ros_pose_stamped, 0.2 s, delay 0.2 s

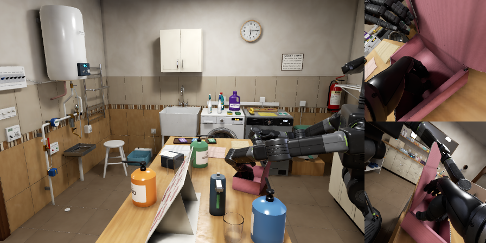R 411 -72 984, -31 44 -84, -24 82 51, 65, tips 15 7 124, 21 86 125, 4 87 125, -13 87 122, -27 87 110. L 479 49 876, -13 -1 -99, 28 96 -4, 17, tips 17 -35 122, 21 -67 125, 4 -65 123, -12 -68 121, -28 -72 109. Base. Camera 251 1336 1537, 43 -87 -23, -90 -44 -1
right_pose: {position: {x: 0.4108, y: -0.0716, z: 0.9838}, orientation: {x: 0.157, y: -0.947, z: -0.252, w: 0.121}}
right_gripper: {position: 0.0649}
right_thumb: {thumb_x: 0.0148, thumb_y: 0.0066, thumb_z: 0.1243}
right_index: {index_x: 0.0206, index_y: 0.0864, index_z: 0.1254}
right_middle: {middle_x: 0.0041, middle_y: 0.0868, middle_z: 0.1254}
right_ring: {ring_x: -0.0127, ring_y: 0.0872, ring_z: 0.1216}
right_little: {little_x: -0.0269, little_y: 0.0865, little_z: 0.1099}
left_pose: {position: {x: 0.4789, y: 0.0488, z: 0.8756}, orientation: {x: -0.143, y: -0.987, z: 0.013, w: 0.066}}
left_gripper: {position: 0.0166}
left_thumb: {thumb_x: 0.0166, thumb_y: -0.0346, thumb_z: 0.1218}
left_index: {index_x: 0.0208, index_y: -0.0673, index_z: 0.1249}
left_middle: {middle_x: 0.0045, middle_y: -0.0652, middle_z: 0.1228}
left_ring: {ring_x: -0.0120, ring_y: -0.0679, ring_z: 0.1207}
left_little: {little_x: -0.0279, little_y: -0.0718, little_z: 0.1093}
base: {forward: 0.0000, left: 0.0000, turn_left: 0.000}

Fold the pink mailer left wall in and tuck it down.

right_pose: {position: {x: 0.4461, y: -0.0917, z: 0.9849}, orientation: {x: 0.102, y: -0.957, z: -0.257, w: 0.080}}
right_gripper: {position: 0.0665}
right_index: {index_x: 0.0216, index_y: 0.0902, index_z: 0.1254}
right_middle: {middle_x: 0.0041, middle_y: 0.0864, middle_z: 0.1253}
right_ring: {ring_x: -0.0128, ring_y: 0.0876, ring_z: 0.1216}
right_little: {little_x: -0.0278, little_y: 0.0899, little_z: 0.1087}
left_pose: {position: {x: 0.4769, y: 0.0525, z: 0.8628}, orientation: {x: -0.142, y: -0.987, z: 0.006, w: 0.071}}
left_gripper: {position: 0.0296}
left_thumb: {thumb_x: 0.0154, thumb_y: -0.0245, thumb_z: 0.1244}
left_index: {index_x: 0.0209, index_y: -0.0685, index_z: 0.1248}
left_middle: {middle_x: 0.0043, middle_y: -0.0692, middle_z: 0.1252}
left_ring: {ring_x: -0.0124, ring_y: -0.0702, ring_z: 0.1216}
